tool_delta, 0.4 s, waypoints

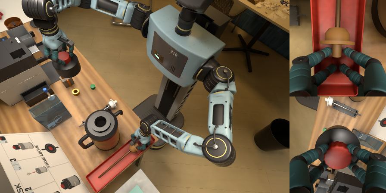R -298 574 501, 0 100 1, -45 1 -89, 32, tips 19 -24 130, 19 24 130, -19 25 130, -19 -25 130. L 43 939 239, -17 97 -16, -67 0 74, 21, tips 18 18 131, 19 -19 130, -19 -10 128, -19 11 128. Base. Camera 976, 7 87 49, 100 -8 0

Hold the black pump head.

R500500499500500500485t499525490i505460477m505459477r505541475 L500500490500500500511t500506500i500495500m500487502r500513502 B500500500
